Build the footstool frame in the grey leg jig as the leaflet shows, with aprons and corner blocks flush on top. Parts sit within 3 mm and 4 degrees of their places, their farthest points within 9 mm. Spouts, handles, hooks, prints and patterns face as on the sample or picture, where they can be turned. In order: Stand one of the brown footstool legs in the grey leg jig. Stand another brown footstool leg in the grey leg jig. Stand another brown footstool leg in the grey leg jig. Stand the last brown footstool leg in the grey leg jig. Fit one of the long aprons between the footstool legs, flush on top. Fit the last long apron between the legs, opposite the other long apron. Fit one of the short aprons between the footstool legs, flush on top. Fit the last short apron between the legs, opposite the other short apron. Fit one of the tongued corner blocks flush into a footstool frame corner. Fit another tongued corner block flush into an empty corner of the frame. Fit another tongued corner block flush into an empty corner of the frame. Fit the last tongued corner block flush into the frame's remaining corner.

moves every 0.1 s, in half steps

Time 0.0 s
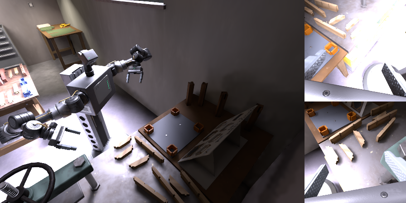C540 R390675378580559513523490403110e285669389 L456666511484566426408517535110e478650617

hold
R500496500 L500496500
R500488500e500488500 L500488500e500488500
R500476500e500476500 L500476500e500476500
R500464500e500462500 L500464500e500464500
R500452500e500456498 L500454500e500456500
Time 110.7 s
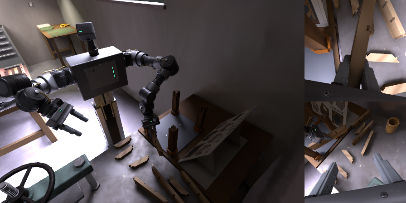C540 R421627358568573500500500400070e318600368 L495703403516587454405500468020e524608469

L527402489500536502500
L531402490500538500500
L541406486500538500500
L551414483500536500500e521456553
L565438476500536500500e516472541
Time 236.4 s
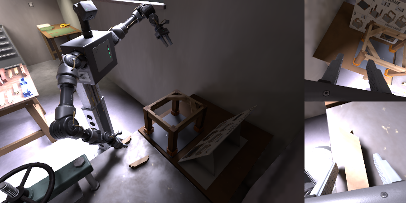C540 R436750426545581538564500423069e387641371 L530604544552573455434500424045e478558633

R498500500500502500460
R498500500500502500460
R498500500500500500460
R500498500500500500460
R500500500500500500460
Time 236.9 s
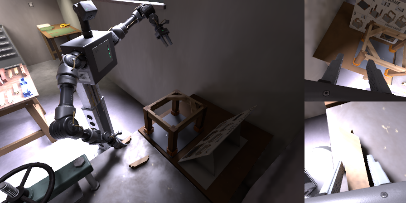C540 R436750426545581537564500423039e387641371 L530604544552573455434500424045e478558633

R500500500500500500461
hold
hold
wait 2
R500480500
R502458500
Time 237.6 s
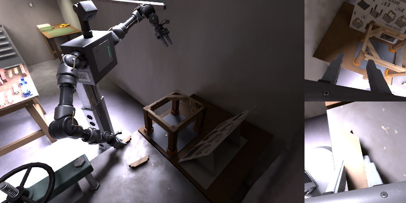C540 R436748426545581537564500423032e387640371 L530605544552573455434500424045e478558633

R512432497500504500500
R524416495500508500500e491444475
R540406492500512500500
R555404491500514500500
R563404487500516500500
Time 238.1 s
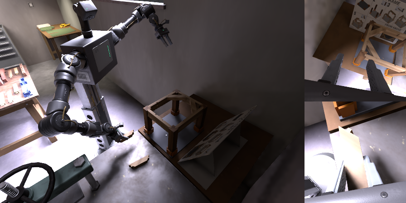C540 R445727425548581533557500418032e384627365 L529604544552573455434500424045e478557633

R563404485500518500500
R559402483500520500500
R559400481500522500500
R561400483500524500500
R563404483500522500500e522454493
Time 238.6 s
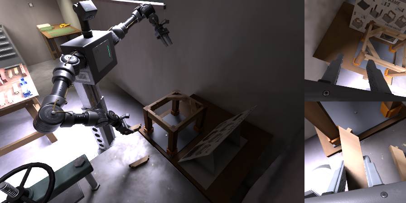C540 R459703420554581524541500409032e385616362 L529604544552573456434500424045e478558633

R569410488500522500500e540456498
R577414490500522500500e554458503
R585422493500524500500e571460512
R590430497500526500500
R596434501500528500500
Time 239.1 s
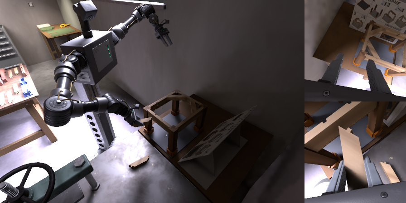C540 R479684418558581513522500402032e398606363 L529604544552573456434500424045e478558633

R598438505500528500500
R602450508498526500500
R606458510498524500500
R608472510500522500500
R612482510500518500500e593478557
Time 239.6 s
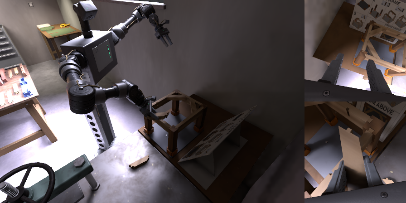C540 R505674420559581501502500400032e422599373 L530604544552573456434500424045e478557633

R614492510500516500500e589488561
R609500512500512500500e583496561
R596518511500510500500
R574536506498508500500
R544544502
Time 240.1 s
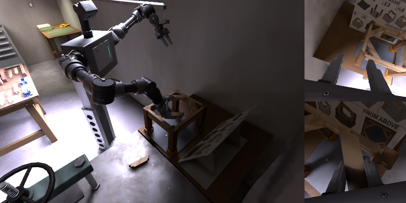C540 R528677423558581495492500400032e441599387 L530605544552573456434500424045e478557633

R518540499500502498500
R502526498
hold
R498502500
hold
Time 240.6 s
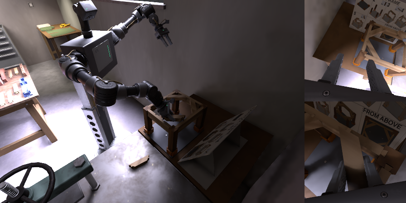C540 R529681422559581495492500400032e443603389 L529604544552573456434500424045e478557633

hold
hold
hold
R498504500
R498508502
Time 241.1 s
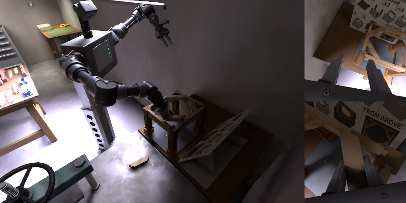C540 R529682422558581495492500400032e443603389 L530604544552573455434500424045e478558633

R500512502
R500512502
R500512500
R498512500
R498516500
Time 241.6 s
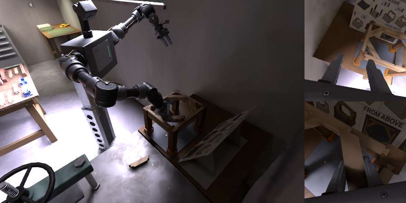C540 R529684423559580496492501400032e443605389 L529604544552573455434500424045e478557633

R498520498498500502500
R498524498
R498526498
R498530498
R498532498
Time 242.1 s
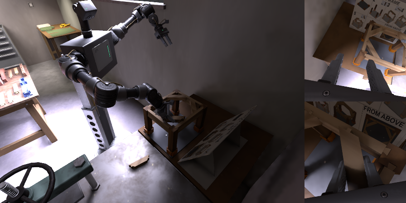C540 R529685423560580495492501400032e443606389 L529604544552573455434500424045e478558634

R498536498498500504500
R498538498
R498540498
R498542498
R496542496
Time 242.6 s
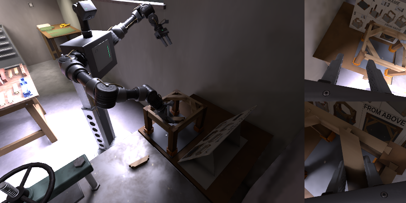C540 R529687423560580496491502400032e443607389 L529604544552573455434500424045e478558633

R504500498500500498500
hold
hold
R504496498498500498500
hold
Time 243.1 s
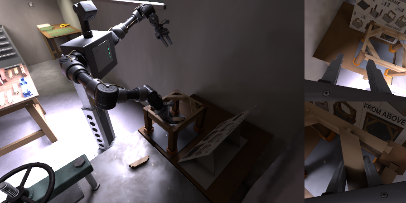C540 R529687423559580497492502400032e442607389 L529604544552573456434500424045e478558633

hold
R504498498
R502502498498500500500
R502508498
R500512498496500502500
R500518498 L502502500
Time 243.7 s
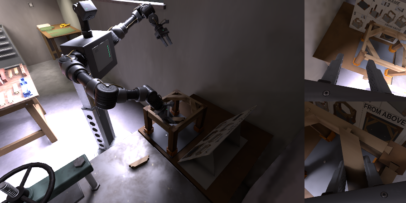C540 R529687423560580496492502400032e442608389 L529604544552573455434500424045e478557633

R500522498496500504500
R500528496
R498532496496500506500
R498536496496500508500
R496538496
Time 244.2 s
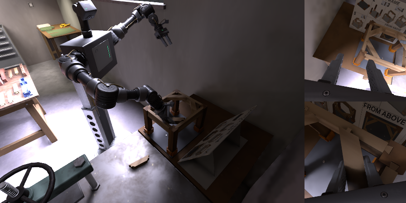C540 R529688423559581495491501400032e443608390 L529604544552573455434500424045e478558634

R496542496496498508500
R496544496
R496544494
R496546494
R496548494498500508500
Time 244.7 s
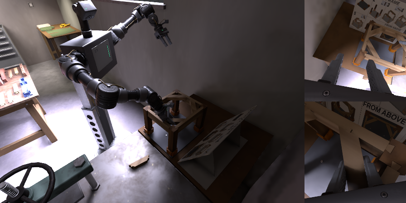C540 R529691423559580494492499400032e444609391 L529604545552573455434500424045e478558634

R494548494
R494550494
hold
hold
R498532496500500504500
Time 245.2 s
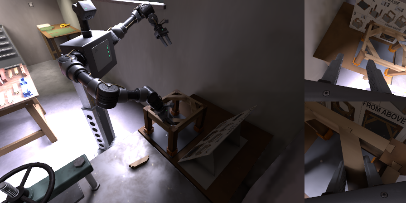C540 R529691423559581494492499400032e444610391 L528604545552573455434500424045e478558634

R500516498500500502500
R502508498500500500500
R502506500500500500513
R502504500
R502502500
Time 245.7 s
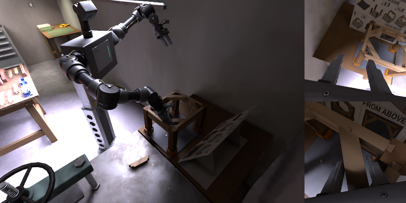C540 R529691423559581494492499400045e444609391 L529604544552573455434500424045e478558633

hold
hold
hold
hold
hold
hold
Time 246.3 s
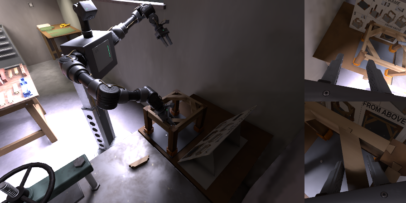C540 R530691423559581494492499400045e444609391 L530604544552573455434500424045e478557634

hold
R498480500
R492458498
R477436489500496500500
R457434480500490502524
R434452462500482504500e437460438
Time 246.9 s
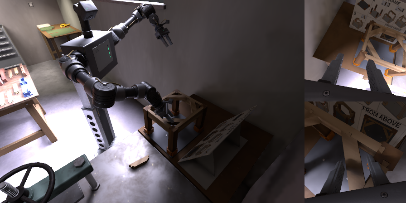C540 R526681421559581496495499400045e440603386 L530605544552573455434500425045e478558633

R415482449502476506500e416476427
R405516441502474506500e402500426
R405540441502474504500e401512436
R409558443500476502500e405522447
R415566445500478504500e412528457
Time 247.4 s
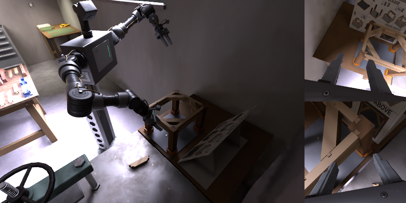C540 R504684408556583507515499401069e418602371 L529604544552573455434500425045e478558634

R415568445500478506500e418528465
R419566445500478506500
R417572445498478508500
R419576447498480508500
R425582452498482508500
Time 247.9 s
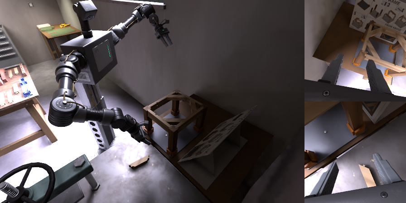C540 R484701395549586516533499405069e401608364 L529604544552573455434500424045e478557634

R428588454498482508500
R430592454497482510500
R434590454495484510500
R444584459496488508500
R454576465496490506500
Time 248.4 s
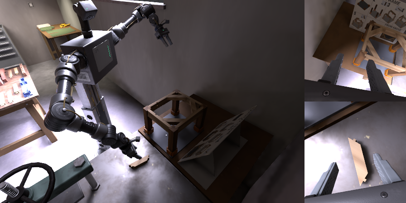C540 R468723384540590520545499411069e396616364 L530605544552573455434500424045e478557634

R471562478498494504500e512526509
R486548491500496502500e516522509
R496526498e512512507
R498510500
hold
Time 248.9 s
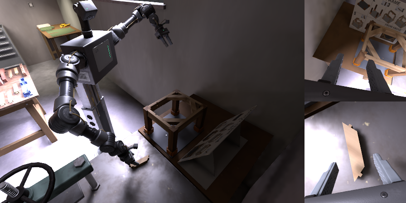C540 R464733381537590521548500413069e398620366 L530604544552573455434500424045e478557634

hold
hold
R506516504
R514534509
R521552513
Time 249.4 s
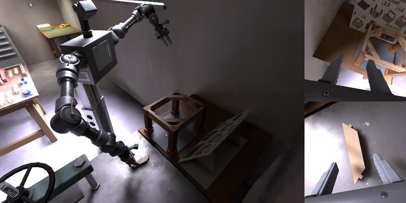C540 R465736382537591520548500412069e400623367 L529604544552573455434500424045e478557634

R523558513
R523558515
R521552513
R518540509
R512530507
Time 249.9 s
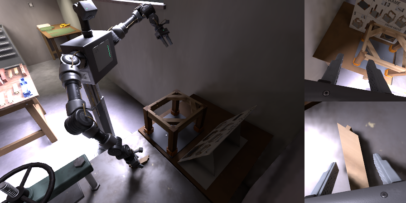C540 R470749385537590521548500413069e408634374 L530605544552573455434500424045e478557634

R506516502
hold
hold
R498500500500500500460
R498500500500500500460
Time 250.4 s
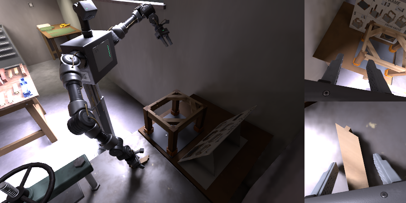C540 R471751385537590521548500412062e409635375 L530605544552573455434500424045e478557634

R500500500500500500460
R500498500500500500460
R500498500500500500460
hold
R500500500
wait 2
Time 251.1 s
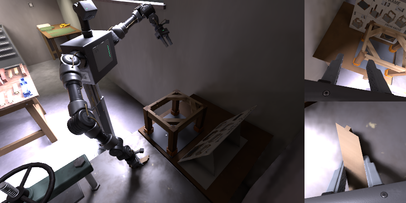C540 R471751385537590521548500412032e409635375 L530605544552573455434500424045e478557634

hold
R500480500
R500456502500502500500
R504432504500512500500
R507422510500524500500
R513420515500534500500
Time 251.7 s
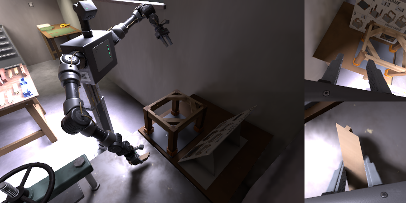C540 R472740386539591517541500409032e405627370 L530605544552573455434500424045e478557634

R517422519500538500500
R519428523500540500500e493462486
R517430525500540500500
R517434527500540500500
R515436525500542502500
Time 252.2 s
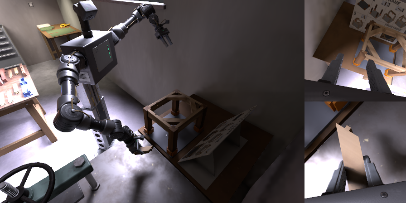C540 R476722391543590503509499400032e402619367 L530605544552573456434500424045e478558634

R515438527500542500500
R515436527500542500500
R512438529500540500500
R512436529500540500500
R512434531500542502500
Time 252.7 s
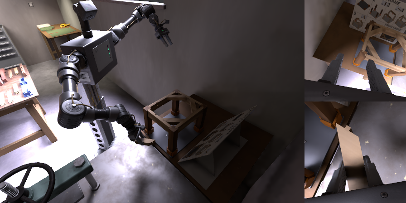C540 R479707398542590489475500403032e409614368 L530605544552573456434500424045e478558633

R512432533500542502500e571464526
R512432535500542502500e580458535
R514434539500542502500e588454543
R516436545500542502500e597442553
R517444549500542502500e602430570
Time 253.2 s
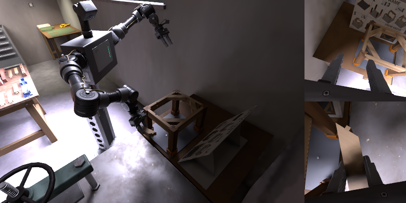C540 R482690407535591476444500417032e427603376 L530605544552573456434500424045e478558633

R521454553498542500500e607422586
R521466557498542502500e601426596
R521472559500542502500e589432599
R521476557500542502500e576434602
R521478557500542500500e566438606
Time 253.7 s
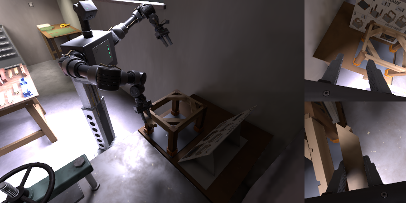C540 R487682420525591465419500442032e450586398 L530605544552573456434500424045e478558633

R523478557500542500500e558444609
R523478557500542500500e548452607
R523478559500542500500e539464598
R525480559500542500500e531478588
R527482562500542500500e527482592
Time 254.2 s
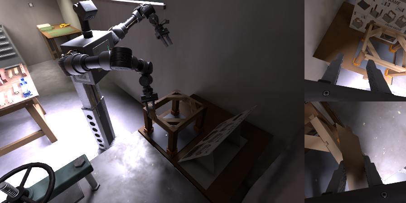C540 R493677434511590459404500474032e461576423 L530605544552573456434500424045e478558633

R529490562500540500500e525490594
R529498564500540500500e523498597
R530512566500534498500e521516591
R529524562500528498500e520534581
R522534543500516500500
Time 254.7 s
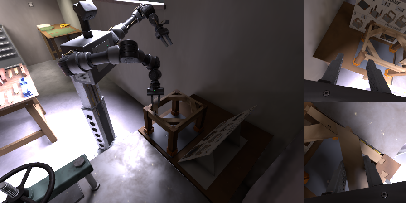C540 R500678450498590457400500504032e467578445 L530605544552573455434500424045e478557633

R513534523500508500500
R504524506
hold
hold
hold
